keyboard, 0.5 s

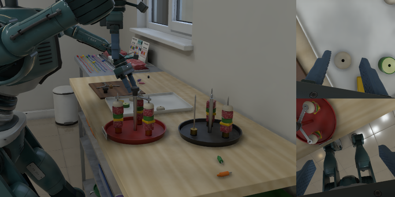R -98 166 1013, 0 100 0, 7 0 -100, 110. L -74 435 1550, 43 89 -18, -38 0 -93, 50. Base. Camera 499, 0 30 95, 100 0 0

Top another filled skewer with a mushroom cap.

L> f39 w1
